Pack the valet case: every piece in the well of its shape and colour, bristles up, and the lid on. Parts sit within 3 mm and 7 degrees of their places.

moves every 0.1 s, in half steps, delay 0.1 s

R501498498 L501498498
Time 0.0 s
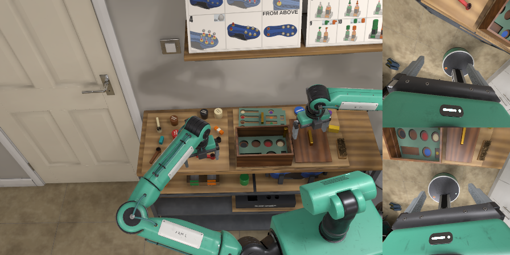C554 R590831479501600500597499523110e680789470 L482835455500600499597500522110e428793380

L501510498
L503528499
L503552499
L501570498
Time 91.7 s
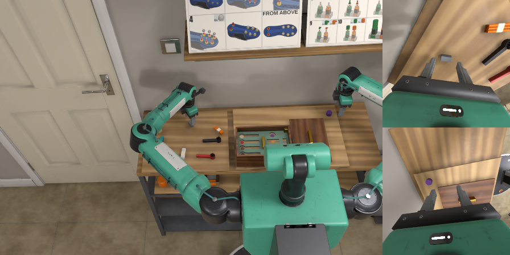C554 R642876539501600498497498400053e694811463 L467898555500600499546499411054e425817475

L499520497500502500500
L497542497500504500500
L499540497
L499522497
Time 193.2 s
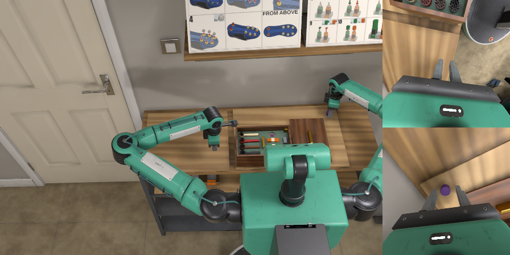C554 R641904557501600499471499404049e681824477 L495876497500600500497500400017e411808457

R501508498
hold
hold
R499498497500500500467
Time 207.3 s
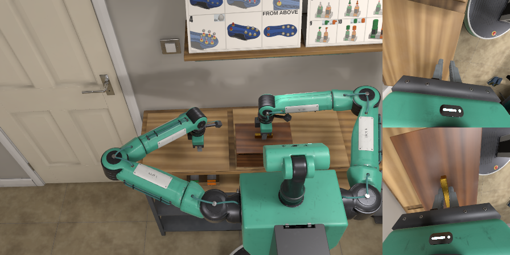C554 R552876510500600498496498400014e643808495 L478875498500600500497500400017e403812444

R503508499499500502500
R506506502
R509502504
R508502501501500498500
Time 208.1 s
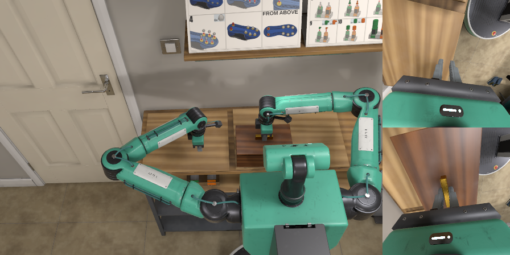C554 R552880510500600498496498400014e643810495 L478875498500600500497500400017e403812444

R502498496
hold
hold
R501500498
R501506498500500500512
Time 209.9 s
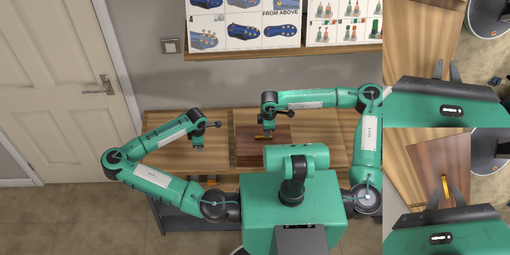C554 R555867509501600500496500400040e645803494 L478876498500600499497499400017e403812444

R558456481
R553460483
R540470486
R528480490 L501498498
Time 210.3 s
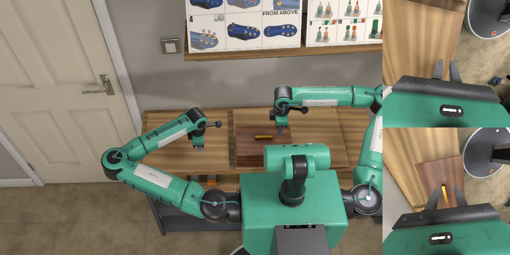C554 R567858505501600500496500400040e656798488 L479875498500600500497500400017e403812444

R513490495
R505496498
hold
hold
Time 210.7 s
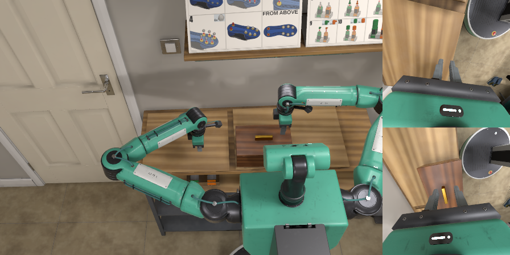C554 R569856505501600499496499400040e660797487 L478875498500600500497500400017e403812444

hold
hold
hold
hold
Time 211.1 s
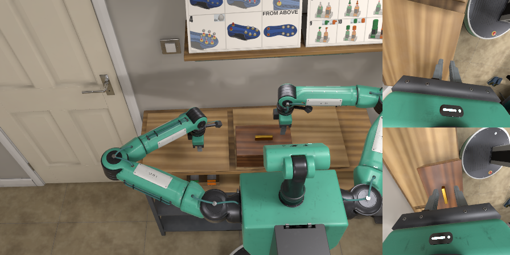C554 R569856505501600499496499400040e660797487 L479875498500600500497500400017e403812444

hold
hold
hold
hold
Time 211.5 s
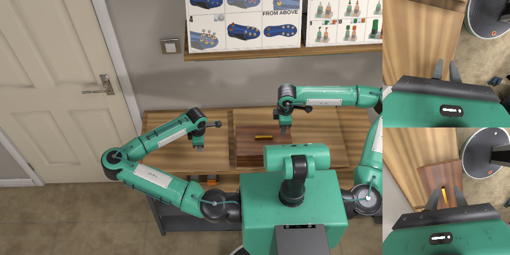C554 R569856505501600499496499400040e660797487 L479875498500600500497500400017e403812444

done
